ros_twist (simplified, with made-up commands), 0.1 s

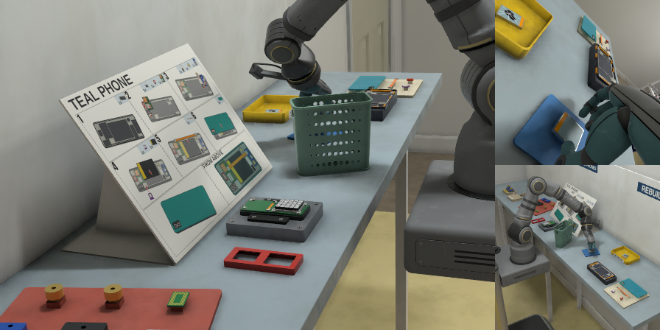R 402 -172 19, 0 0 -100, -34 -94 0, 23, tips 13 14 91, 13 64 92, 5 36 62. Base. Camera 14 1137 440, 36 -87 -34, -93 -36 -7

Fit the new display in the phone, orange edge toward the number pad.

twist: {linear: {x: -0.004, y: 0.004, z: -0.001}, angular: {x: 0.00, y: 0.00, z: 0.00}}
gripper: {position: 0.024}
thumb: {thumb_x: 0.000, thumb_y: 0.000, thumb_z: 0.000}
index: {index_x: 0.000, index_y: 0.000, index_z: 0.000}
middle: {middle_x: 0.000, middle_y: 0.000, middle_z: 0.000}
cmd_vel: {linear: {x: 0.000, y: 0.000}, angular: {z: 0.00}}
